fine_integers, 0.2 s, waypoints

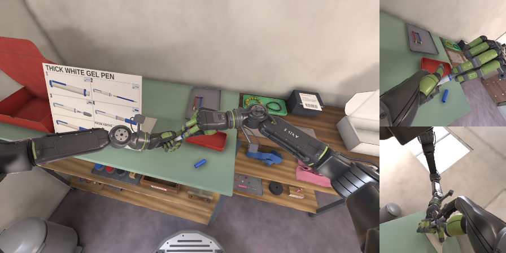R 432 4 149, 10 72 -68, -24 68 69, 2, tips 15 39 125, 25 57 126, 6 56 125, -10 43 56, -22 42 50. L 405 18 80, -46 -79 -40, -89 38 26, 0, tips 54 -100 78, 23 -46 56, 5 -44 53, -12 -42 47, -29 -44 49. Base. Head 0 49. Camera 101 0 570, 66 0 -76, 0 -100 0
43222,441,14898,-2736,27086,11496,238,1474,3887,12470,2507,5680,12582,620,5571,12513,-1017,4294,5563,-2204,4209,5046,40527,1777,8011,12516,-15837,4852,0,5364,-10035,7792,2284,-4590,5597,519,-4398,5262,-1216,-4202,4674,-2905,-4361,4861,0,0,0,-9,8541

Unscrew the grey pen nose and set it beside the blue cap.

43139,467,14883,-8814,24367,10053,21,1574,5370,11973,2265,4786,12272,606,4962,12227,-1032,4318,5543,-2165,4209,5037,40587,1812,8096,12505,-15820,4857,0,5360,-10028,7799,2296,-4703,5536,519,-4499,5268,-1220,-4317,4793,-2907,-4373,4976,-2,1,5,-18,8528
